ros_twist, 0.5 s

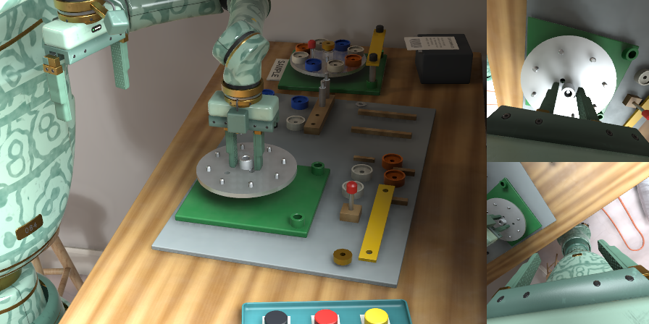R 348 12 295, 0 0 -100, 0 -100 0, 110. L 430 267 82, 0 0 -100, 95 32 0, 34. Base. Camera 1135 -722 794, -50 70 -51, 82 57 -4

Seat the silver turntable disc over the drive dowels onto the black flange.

right_twist: {linear: {x: 0.000, y: 0.000, z: 0.000}, angular: {x: 0.00, y: 0.00, z: 0.00}}
right_gripper: {position: 0.110}
left_twist: {linear: {x: 0.005, y: 0.003, z: 0.000}, angular: {x: 0.00, y: -0.02, z: 0.09}}
left_gripper: {position: 0.034}
cmd_vel: {linear: {x: 0.000, y: 0.000}, angular: {z: 0.000}}
